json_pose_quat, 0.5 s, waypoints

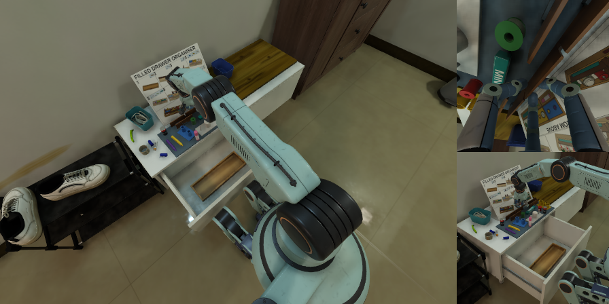R 698 -161 293, 10 -26 -96, 99 -3 12, 21, tips 0 -19 147, 16 9 147, -16 9 147. Base. Camera 71 167 1051, 34 -32 -89, -68 -73 0
{"arm": {"position": [0.698, -0.161, 0.293], "rotation": [0.132, 0.715, 0.684, -0.053], "gripper": 0.021, "thumb": [0.000, -0.019, 0.147], "index": [0.016, 0.009, 0.147], "middle": [-0.016, 0.009, 0.147]}, "base": [0.000, 0.000, 0.000]}

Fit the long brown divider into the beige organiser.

{"arm": {"position": [0.697, -0.160, 0.292], "gripper": 0.003, "thumb": [0.000, -0.010, 0.147], "index": [0.007, 0.004, 0.147], "middle": [-0.007, 0.004, 0.147]}}
